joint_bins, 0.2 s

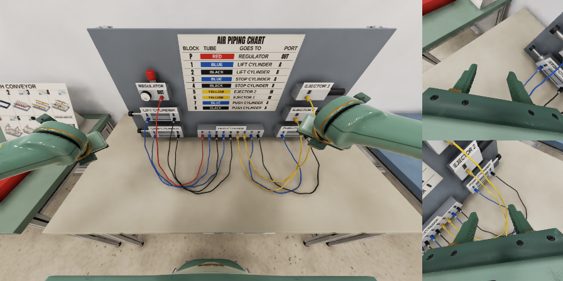R joints 83 63 -77 136 95 -135 -28, 454 -325 1068, 55 -40 -74, -61 -80 -2, 60. L joints 62 76 -65 136 75 -116 -47, 437 396 1020, 53 42 -74, 62 -78 -1, 60. Torso joints 350. Base. Head 0 47. Camera 142 0 1386, 68 0 -73, 0 -100 0

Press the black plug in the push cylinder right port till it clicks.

117 154 134 127 112 150 109 140 117 144 125 128 114 145 131 139 128 128 128 128 128 128
